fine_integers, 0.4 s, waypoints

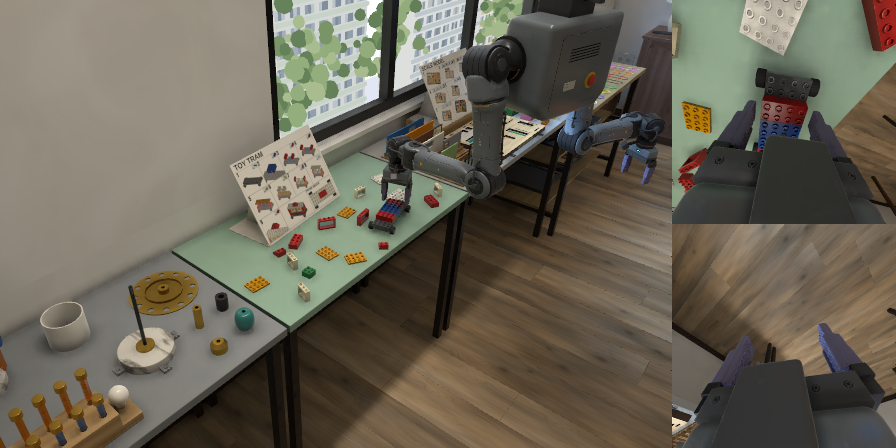R -56 -603 77, 0 0 -100, -97 26 0, 94. L 343 270 64, 0 1 -100, -87 -50 0, 77. Base. Camera -960 1433 1080, 69 -48 -54, -57 -82 0
-5555,-60312,7728,-19101,24929,-21,9400,34322,27023,6360,-27158,15733,99,7691,0,0,0

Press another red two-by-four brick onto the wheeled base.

-5543,-60336,7733,-19101,24929,-24,9400,33551,21961,8295,-25198,18717,82,7682,15,5,0
